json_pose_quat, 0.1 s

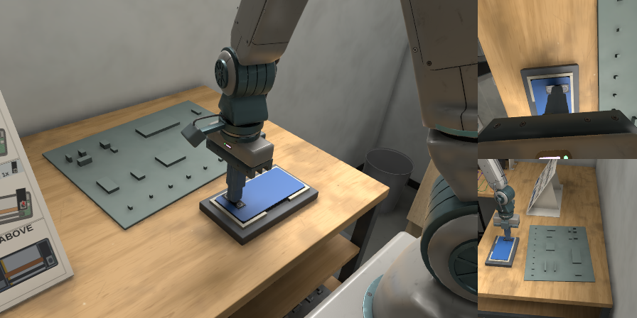R 410 4 47, 0 0 -100, 100 -1 0, 0. Camera 33 378 479, 59 -58 -56, -67 -74 7
{"arm": {"position": [0.410, 0.004, 0.047], "rotation": [0.000, -0.710, -0.705, -0.003], "gripper": 0.000}}

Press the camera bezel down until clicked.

{"arm": {"position": [0.410, 0.004, 0.040]}}
